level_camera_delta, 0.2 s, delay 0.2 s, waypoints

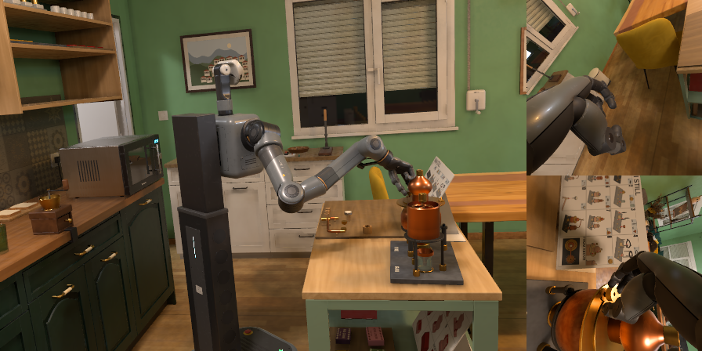R 502 455 1774, 29 87 -41, 80 1 60, 28, tips 17 24 124, 26 69 125, 6 68 124, -13 41 61. L -42 407 2619, 0 100 0, -81 0 -59, 17, tips 17 -23 108, 26 -69 109, 6 -44 75, -13 -40 67. Base. Camera 1464, -2 20 98, 100 8 0

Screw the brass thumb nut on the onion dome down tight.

R499502497504431502499t500500500i500499500m500499500r500500500 L500501500500500500501t500501500i500500500m500500499r500500499 B500500501
